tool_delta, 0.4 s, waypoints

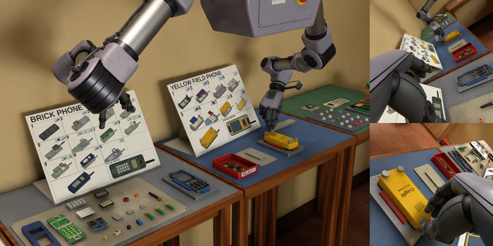R 342 692 1739, -1 100 1, -53 0 -85, 18, tips 15 31 124, 22 63 125, 5 64 126, -11 40 66, -27 37 60. L -222 479 1300, 14 99 11, -64 17 -75, 96, tips 15 12 123, 26 -105 124, 5 -106 125, -16 -106 122, -40 -102 103. Base. Camera 767, -1 36 93, 100 3 0

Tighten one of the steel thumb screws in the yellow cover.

R501501501499502440501t500500500i500500500m500500500r500499500 L500500500t500500500m500500500
